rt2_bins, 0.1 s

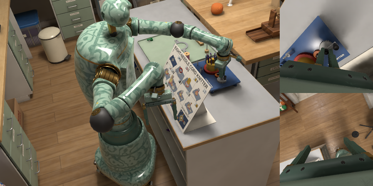R 342 -400 283, 10 -40 -91, -96 -26 1, 110. L 638 128 86, 1 0 -100, -51 -86 0, 14. Base. Camera 481 -1248 1241, -18 71 -68, 98 13 -12

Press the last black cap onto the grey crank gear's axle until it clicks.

0 128 128 128 128 128 128 0 128 128 131 128 128 128 236 128 128 128
